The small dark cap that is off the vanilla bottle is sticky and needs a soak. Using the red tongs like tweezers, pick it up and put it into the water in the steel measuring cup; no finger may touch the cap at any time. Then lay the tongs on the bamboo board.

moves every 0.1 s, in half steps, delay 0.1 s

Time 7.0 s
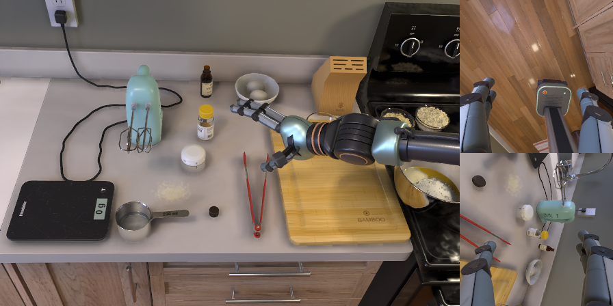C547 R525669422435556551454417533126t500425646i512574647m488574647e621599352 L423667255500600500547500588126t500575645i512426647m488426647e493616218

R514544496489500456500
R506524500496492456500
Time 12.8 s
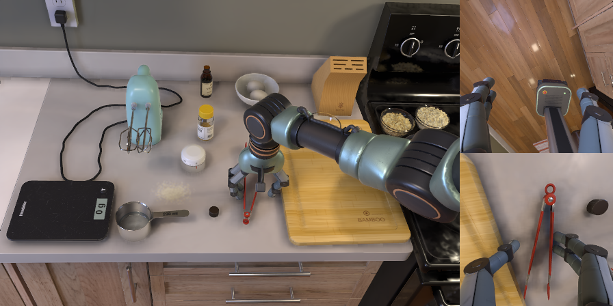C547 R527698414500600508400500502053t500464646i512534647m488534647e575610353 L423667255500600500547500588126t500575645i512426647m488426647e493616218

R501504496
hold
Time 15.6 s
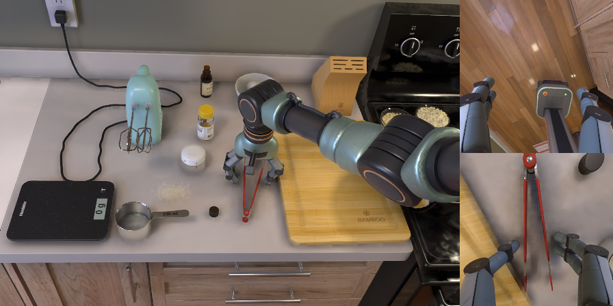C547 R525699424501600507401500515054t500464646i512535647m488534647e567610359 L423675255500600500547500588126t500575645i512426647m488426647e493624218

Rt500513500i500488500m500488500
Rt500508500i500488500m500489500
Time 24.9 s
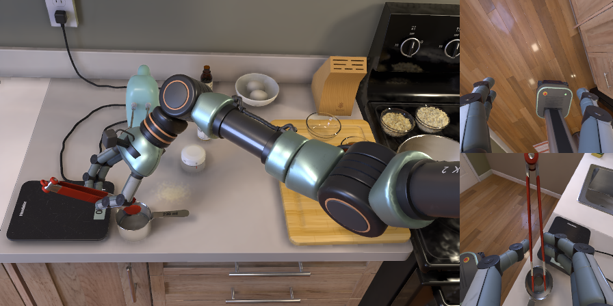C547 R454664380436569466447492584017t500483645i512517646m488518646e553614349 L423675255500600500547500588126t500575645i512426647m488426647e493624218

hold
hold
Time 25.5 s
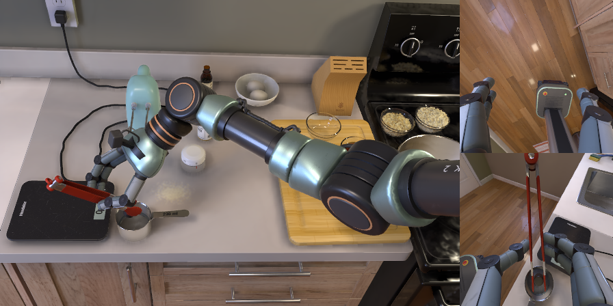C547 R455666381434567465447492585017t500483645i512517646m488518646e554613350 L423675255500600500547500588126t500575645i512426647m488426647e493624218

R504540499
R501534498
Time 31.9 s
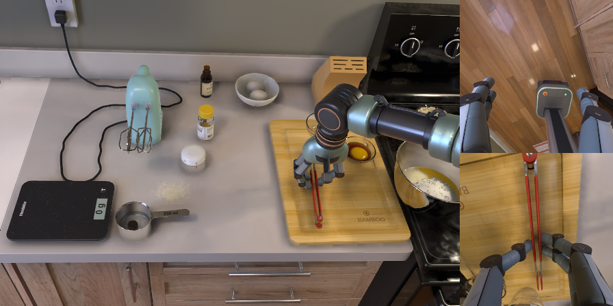C547 R559694420501599511400501503009t500487644i512513645m488514645e609607359 L423675255500600500547500588126t500575645i512426647m488426647e493624218

hold
hold
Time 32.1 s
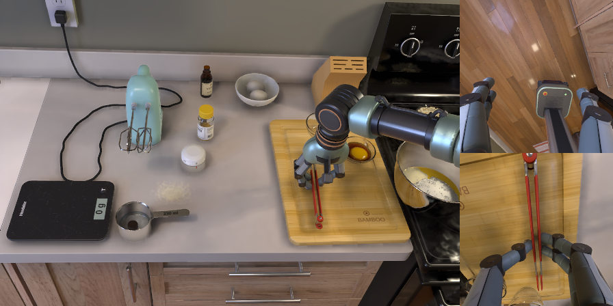C547 R560694420501599511400500503009t500487644i512513645m488514645e610607359 L423675255500600500547500588126t500575645i512426647m488426647e493624218

hold
R499496497
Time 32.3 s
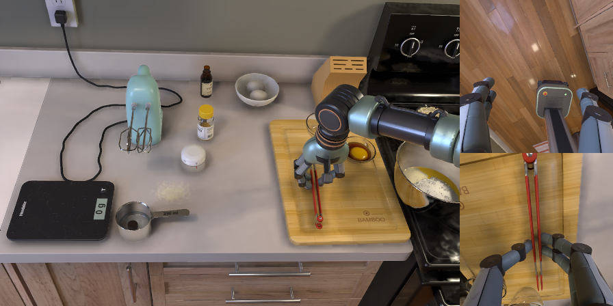C547 R559694420501599511400500503009t500487644i512513645m488514645e610607359 L423675255500600500547500588126t500575645i512426647m488426647e493624218

hold
hold
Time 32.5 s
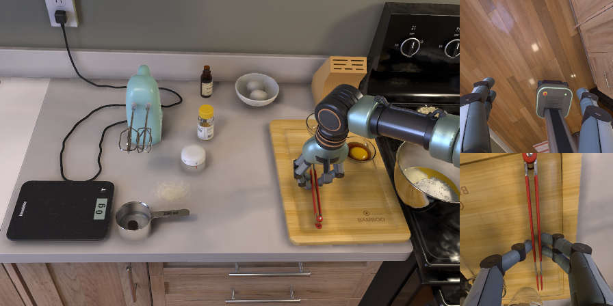C547 R559694420501599511400500503009t500487644i512513645m488514645e610607359 L423675255500600500547500588126t500575645i512426647m488426647e493624218

hold
Rt500503499i500497499m500498500
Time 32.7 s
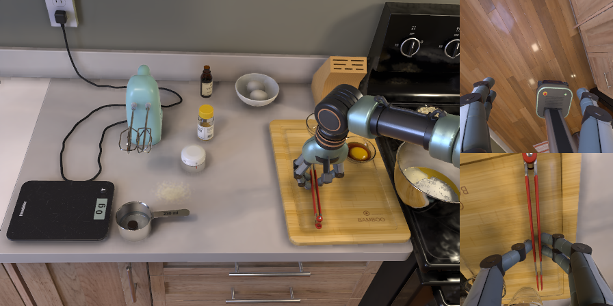C547 R559694420501599511400500503009t500487644i512513645m488514645e610607359 L423675255500600500547500588126t500575645i512426647m488426647e493624218

Rt500501500i500499500m500499500
Rt500498500i500502500m500502500
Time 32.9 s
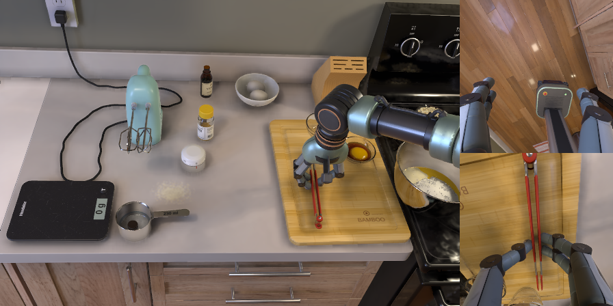C547 R559694420501599511400500503010t500486645i512513645m488514646e610607359 L423675255500600500547500588126t500575645i512426647m488426647e493624218

Rt500498500i500503500m500502500
Rt500498499i500503499m500503499
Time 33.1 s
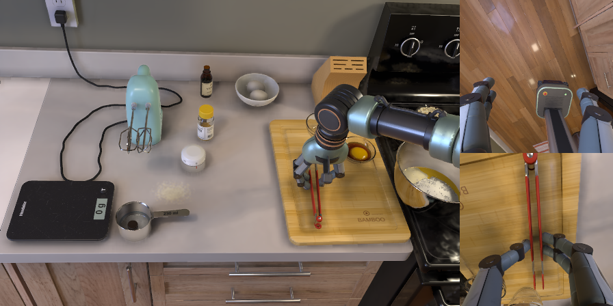C547 R559694420501599511400500503017t500483646i512516646m488517647e610607359 L423675255500600500547500588126t500575645i512426647m488426647e493624218

Rt500494499i500506500m500506499
Rt500484499i500517500m500516499
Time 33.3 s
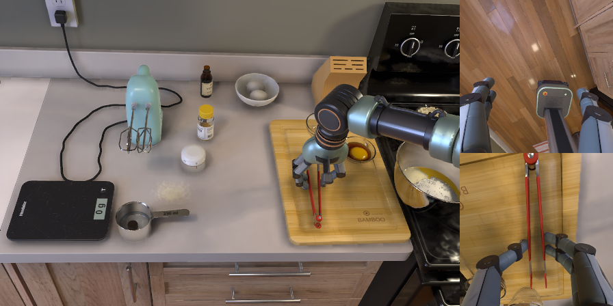C547 R559694420501599511400500503024t500479646i512519646m488521647e610607359 L423675255500600500547500588126t500575645i512426647m488426647e493624218

Rt500481499i500521500m500519499
Rt500483498i500519499m500517498
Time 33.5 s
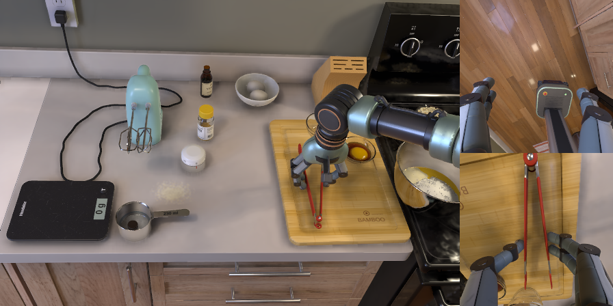C547 R559694420501599511400500503041t500471646i512527646m488529646e610607359 L423675255500600500547500588126t500575645i512426647m488426647e493624218

R501498496t500494500i500506500m500505500
Rt500501500i500498500m500498500
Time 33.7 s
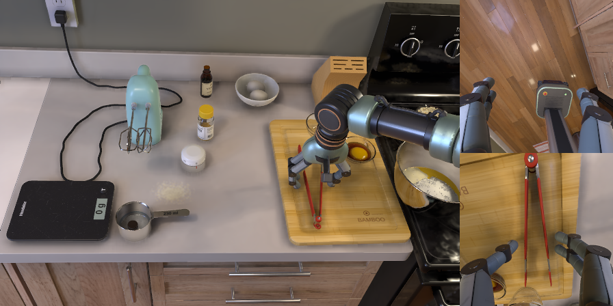C547 R559694420501599511400500503063t500460645i512539646m488539646e610607359 L423675255500600500547500588126t500575645i512426647m488426647e493624218

Rt500505501i500495501m500495501
hold
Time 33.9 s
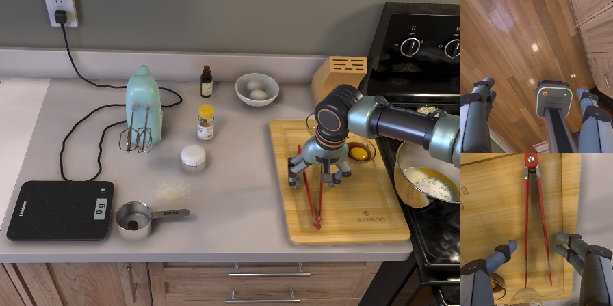C547 R559694420501599511400500503059t500461645i512538646m488537646e610607359 L423675255500600500547500588126t500575645i512426647m488426647e493624218

hold
hold
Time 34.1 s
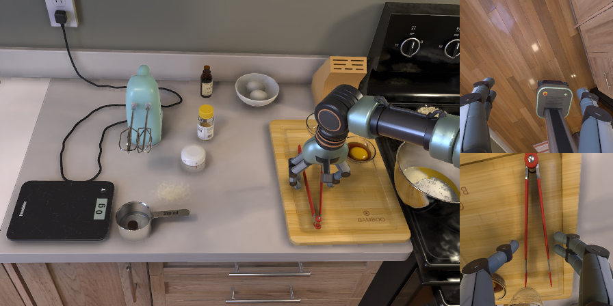C547 R559694420501599511400500503055t500463645i512536647m488536646e610607359 L423675255500600500547500588126t500575645i512426647m488426647e493624218

hold
R501474498t500496500i500504500m500504500
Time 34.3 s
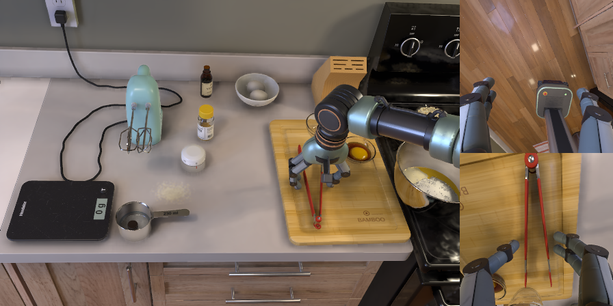C547 R559694420501599511400500503054t500464645i512535647m488535646e610607359 L423675255500600500547500588126t500575645i512426647m488426647e493624218

R501448498t500488500i500512500m500512500
R501428498t500488500i500512500m500512500
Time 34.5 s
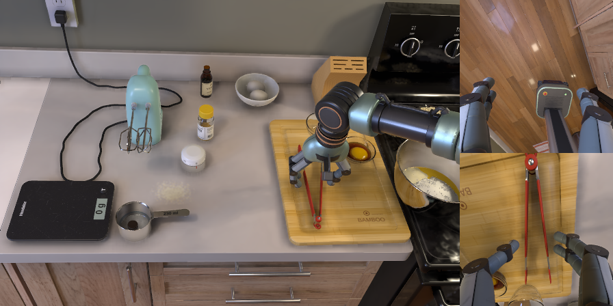C547 R559691420501599511400500503057t500462646i512537647m488537646e611606359 L423675255500600500547500588126t500575645i512426647m488426647e493624218

R501420498
R501414498
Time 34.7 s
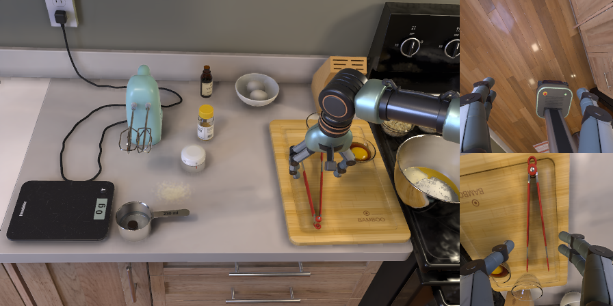C547 R559681420501599512400500503076t500453646i512546647m488546646e616597364 L423675255500600500547500588126t500575645i512426647m488426647e493624218

R501416498
R501424498
